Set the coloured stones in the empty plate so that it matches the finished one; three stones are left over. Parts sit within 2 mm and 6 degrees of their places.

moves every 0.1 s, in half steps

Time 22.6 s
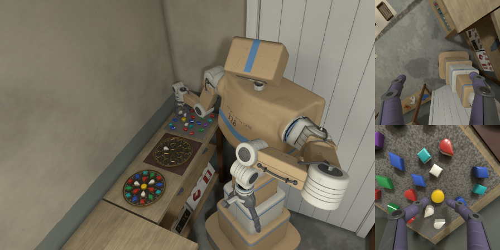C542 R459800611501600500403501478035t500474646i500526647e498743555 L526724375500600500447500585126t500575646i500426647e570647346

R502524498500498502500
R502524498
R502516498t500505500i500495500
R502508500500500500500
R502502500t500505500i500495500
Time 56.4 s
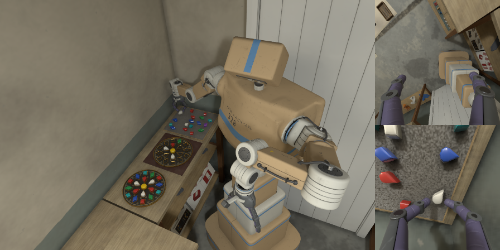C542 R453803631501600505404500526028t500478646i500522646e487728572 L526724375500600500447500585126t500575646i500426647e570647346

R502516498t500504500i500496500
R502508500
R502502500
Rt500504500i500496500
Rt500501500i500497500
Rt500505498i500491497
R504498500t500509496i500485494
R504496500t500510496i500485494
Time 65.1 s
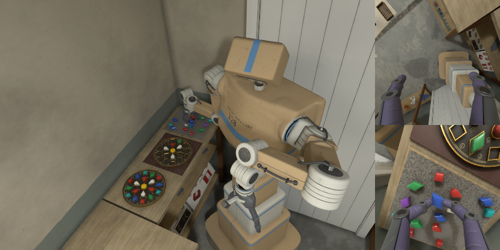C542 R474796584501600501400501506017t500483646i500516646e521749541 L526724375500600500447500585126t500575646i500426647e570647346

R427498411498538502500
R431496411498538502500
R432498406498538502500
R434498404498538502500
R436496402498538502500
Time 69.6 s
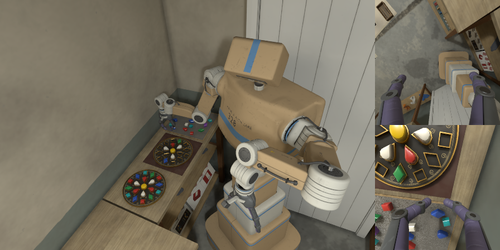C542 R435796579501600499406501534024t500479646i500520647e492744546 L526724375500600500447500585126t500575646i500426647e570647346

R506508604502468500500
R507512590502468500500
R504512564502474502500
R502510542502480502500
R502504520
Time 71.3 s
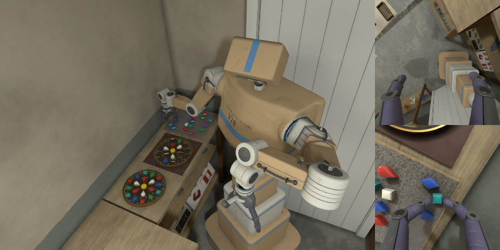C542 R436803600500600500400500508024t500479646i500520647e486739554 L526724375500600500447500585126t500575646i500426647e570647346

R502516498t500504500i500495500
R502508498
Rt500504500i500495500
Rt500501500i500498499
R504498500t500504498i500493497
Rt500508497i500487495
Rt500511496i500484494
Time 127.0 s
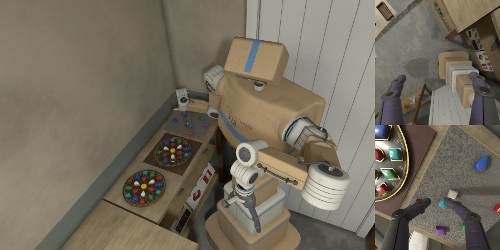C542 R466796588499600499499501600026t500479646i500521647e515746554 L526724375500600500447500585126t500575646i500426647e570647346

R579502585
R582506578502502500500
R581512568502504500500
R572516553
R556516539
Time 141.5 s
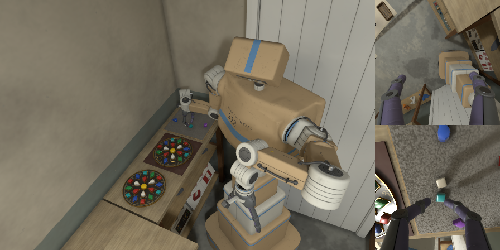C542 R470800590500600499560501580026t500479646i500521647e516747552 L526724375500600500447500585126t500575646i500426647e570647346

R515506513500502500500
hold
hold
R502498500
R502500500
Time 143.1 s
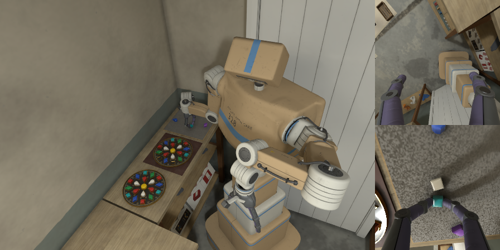C542 R471806591500600500561500579016t500484646i500517647e513748547 L526724375500600500447500585126t500575646i500426647e570647346

R502486500t500511496i500483493
R500472500
R498460496502494500500
R493458487500484500500
R479466468498474500500
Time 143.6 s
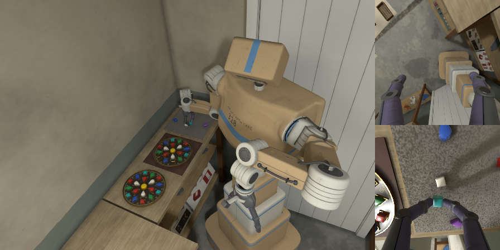C542 R470798589500600501555499584016t500484646i500517646e518747552 L526724375500600500447500585126t500575646i500426647e570647346

R465480451498466500500
R453490436500464500500
R446496425498464500500
R442498419498462502500
R442498419498462502500
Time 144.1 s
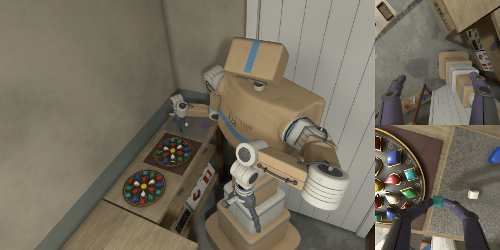C542 R456797570500600501524499597016t500484646i500517646e515747551 L526724375500600500447500585126t500575646i500426647e570647346

R442496419498464502500
R444496421498464500500
R442496419498462500500
R444496421498464502500
R442496419498464502500
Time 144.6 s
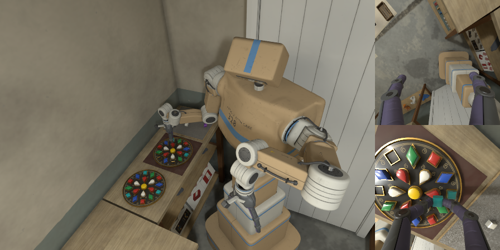C542 R441797549500600500491500600016t500484646i500517646e505748546 L526724375500600500447500585126t500575646i500426647e570647346

R444498421498464500500
R444498421498464500500
R444498421498462502500
R448502427498464502500
R456506438498464502500
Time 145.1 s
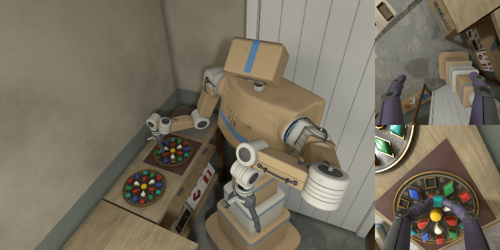C542 R426798529501600500459500591016t500484646i500517646e491746535 L526724375500600500447500585126t500575646i500426647e570647346

R467510455498470502500
R481510472500478500500
R493504487500488500500
hold
R502498500
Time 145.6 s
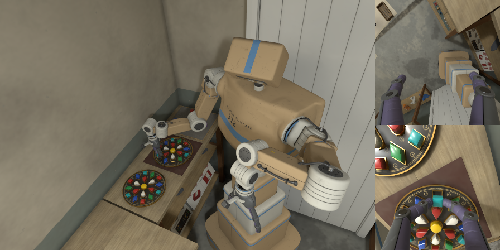C542 R422799523501600500447501585016t500484646i500517646e487744529 L526724375500600500447500585126t500575646i500426647e570647346

hold
R502500500
R502508500
R500516500
R502518500
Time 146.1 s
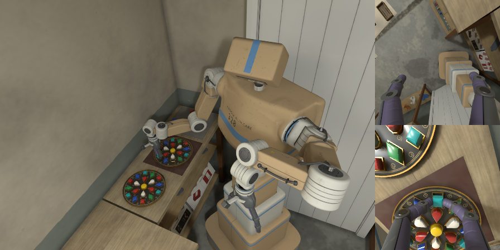C542 R422802523501600500447501585016t500484646i500517646e487745528 L526724375500600500447500585126t500575646i500426647e570647346

R502516500t500508497i500487495
R502510500t500503499i500496499
Rt500499500i500501500
R502500502t500497500i500503500
Rt500496500i500504500
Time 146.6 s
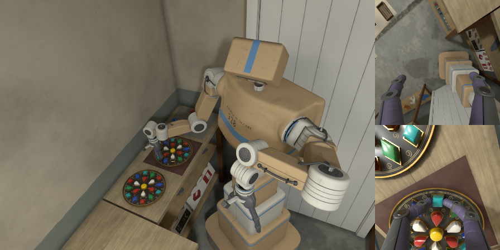C542 R422805523501600500447501585021t500482646i500519647e487745527 L526724375500600500447500585126t500575646i500426647e570647346

hold
Rt500497500i500502500
R502494500
R502484500
R502472502500498500500
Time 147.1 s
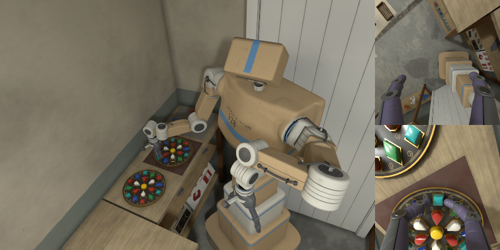C542 R422803523501600500447501585026t500478646i500521647e487745527 L526724375500600500447500585126t500575646i500426647e570647346

R505462508500496500500
R510458519500494500500
R520468542500490500500
R531482565500488500500
R543494586500486500500
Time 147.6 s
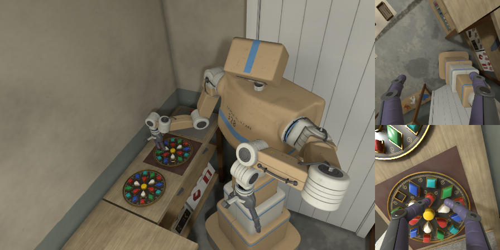C542 R427796533500600500440500580026t500478646i500521647e491746535 L526724375500600500447500585126t500575646i500426647e570647346

R550498597500486500500
R551498603500486500500
R551498605500486500500
R551498605502486498500
R553498605502484498500
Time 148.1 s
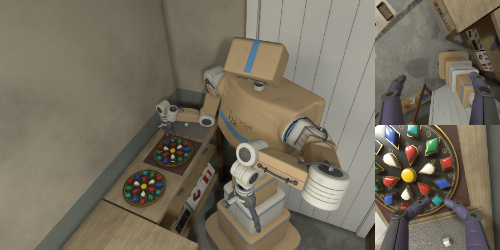C542 R440796560500600499430501572026t500478646i500521647e501748541 L526724375500600500447500585126t500575646i500426647e570647346

R551498607502484500500
R553498605502486500500
R551498605502486500500
R551498605502486500500
R551498607502486500500
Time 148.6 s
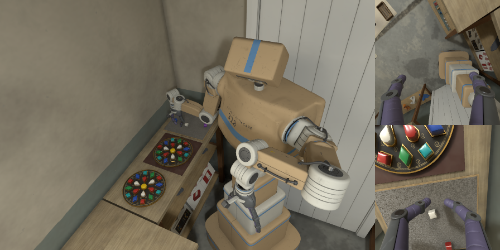C542 R453796588500600499421500562026t500478646i500521647e504748546 L526724375500600500447500585126t500575646i500426647e570647346

R551496607502486498500
R551498603502486498500
R551498605502486500500
R551502603502486500500
R551506603502484500500
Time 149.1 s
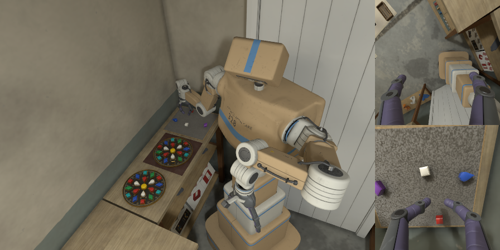C542 R464796613500600499415501552026t500478646i500521647e500743557 L526724375500600500447500585126t500575646i500426647e570647346

R546510596502484500500
R538512581502486500500
R530512559502490500500
R520510538502492500500
R510506519
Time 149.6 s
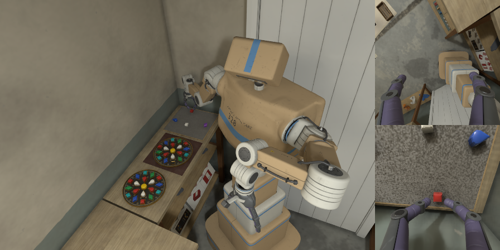C542 R473800632500600499409500541026t500478646i500521647e498735569 L526724375500600500447500585126t500575646i500426647e570647346

R505500506502498500500
hold
hold
R502510498
R500522496
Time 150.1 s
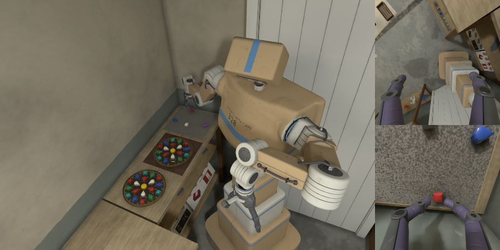C542 R473802632500600500409500541026t500478646i500521647e498735570 L526724375500600500447500585126t500575646i500426647e570647346

R500522496
R502514498t500505500i500495500
R502506498
R502502500t500505500i500495500
Rt500505500i500494500
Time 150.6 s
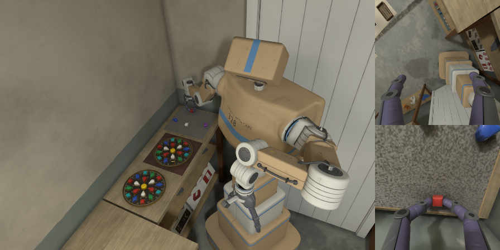C542 R473806632500600500409500541019t500482646i500518647e498735570 L526724375500600500447500585126t500575646i500426647e570647346

Rt500503499i500495498
Rt500507497i500489496
Rt500511495i500483493
R502494498
R502484498t500511496i500483493
R502472498500498500500
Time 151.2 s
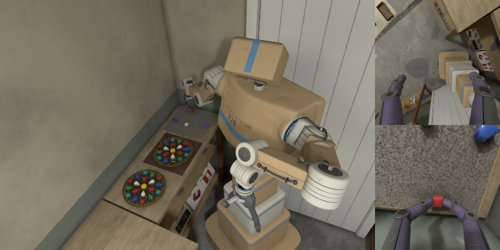C542 R473804632500600500409500541016t500484646i500516647e498735570 L526724375500600500447500585126t500575646i500426647e570647346

R501460494
R498456484500496500500
R492468461500492500500
R483480435500490500500
R477490416500490500500
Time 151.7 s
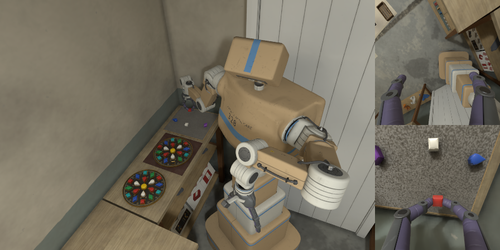C542 R470796622501600501406500535016t500484646i500516647e500740563 L526724375500600500447500585126t500575646i500426647e570647346

R476496404498490500500
R476498398498490500500
R475498396498490500500
R475498396498490500500
R475498396498488500500e529514453
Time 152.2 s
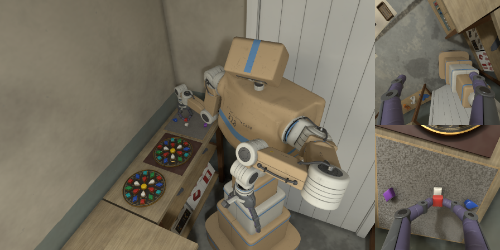C542 R463796595501600501404501526016t500484646i500516647e506748546 L526724375500600500447500585126t500575646i500426647e570647346

R473498394498488502500
R476500398498490502500
R475500396498490500500
R476498400498490500500
R476498400498490500500
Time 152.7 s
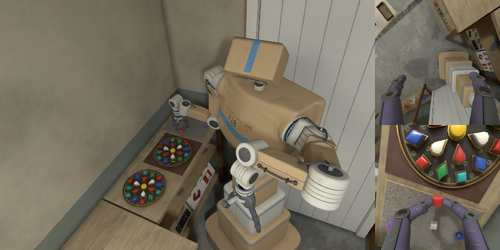C542 R457796570500600501402500518016t500484646i500516647e514750536 L526724375500600500447500585126t500575646i500426647e570647346

R476498398498490500500
R476498398498490500500
R477498396498490500500
R478498398498490500500
R476498398498490500500
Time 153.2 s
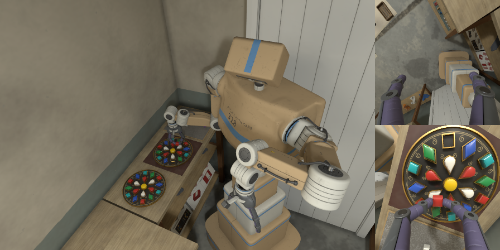C542 R450796540501600500400501508016t500484646i500516647e516750534 L526724375500600500447500585126t500575646i500426647e570647346

R476498398498488500500
R476500400500488500500
R479504410500490500500
R482510423498490502500
R486512441498492500500
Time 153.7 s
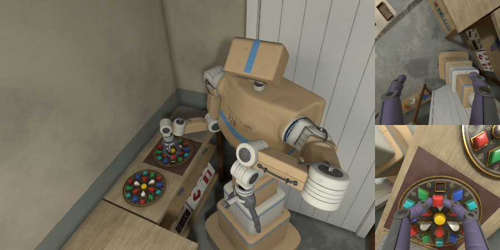C542 R444798515501600501400501498016t500484646i500516647e510750531 L526724375500600500447500585126t500575646i500426647e570647346

R490512463498494500500
R496506484
hold
hold
hold
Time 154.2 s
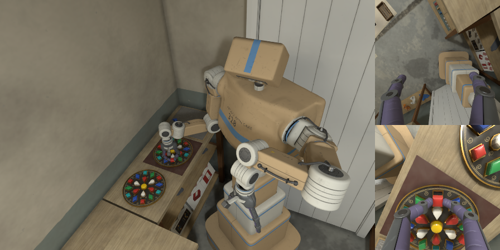C542 R443799512501600500400501496016t500484646i500516647e508750529 L526724375500600500447500585126t500575646i500426647e570647346

hold
hold
R500498502
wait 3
R502508500
R502520500
